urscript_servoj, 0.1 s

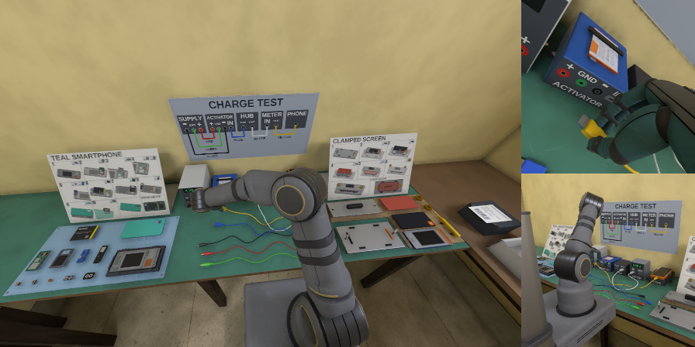R joints -10 36 42 101 -73 61 113, 458 263 82, 0 0 -100, 92 -39 0, 10, tips 13 27 104, 20 50 105, 8 50 105. Torso joints 513. Base. Head -6 44. Camera 21 151 689, 71 -7 -70, -10 -99 0
servoj([-0.1828, 0.6361, 0.7380, 1.7708, -1.2795, 1.0613, 1.9651])
rq_move(223)
set_thumb([0.013, 0.027, 0.104])
set_index([0.020, 0.050, 0.105])
set_middle([0.008, 0.050, 0.105])
set_torso([0.513])
set_base([0.000, 0.000, 0.0000])
set_head([-0.1009, 0.7692])

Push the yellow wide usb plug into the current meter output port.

servoj([-0.0594, 0.5076, 0.7669, 1.9128, -1.2075, 1.0628, 2.0315])
rq_move(255)
set_thumb([0.016, 0.055, 0.092])
set_index([0.018, 0.038, 0.100])
set_middle([0.004, 0.036, 0.099])
set_torso([0.514])
